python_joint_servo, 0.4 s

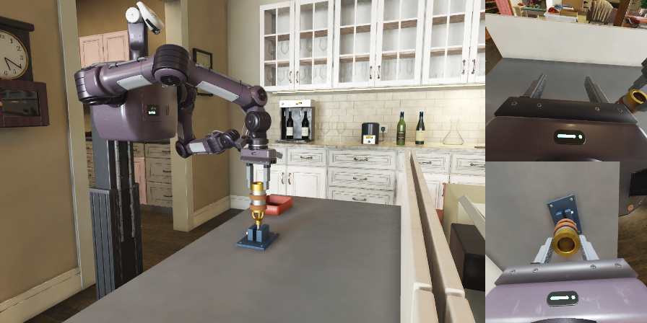R joints 100 1 -114 71 -70 17 80, 524 22 191, 0 0 -100, -99 16 0, 50. L joints -25 30 -11 135 18 -37 -162, 500 232 260, 95 0 -31, 0 -100 0, 76. Torso joints 793. Base. Camera 977 -976 420, -45 88 -14, 89 45 -1
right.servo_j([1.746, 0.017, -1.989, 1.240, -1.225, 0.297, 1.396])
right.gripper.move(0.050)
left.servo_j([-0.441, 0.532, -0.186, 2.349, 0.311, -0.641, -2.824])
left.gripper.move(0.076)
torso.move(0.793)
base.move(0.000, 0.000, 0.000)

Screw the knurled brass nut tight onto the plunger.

right.servo_j([1.732, 0.019, -1.969, 1.228, -1.245, 0.282, 1.465])
right.gripper.move(0.046)
left.servo_j([-0.441, 0.532, -0.186, 2.348, 0.311, -0.640, -2.824])
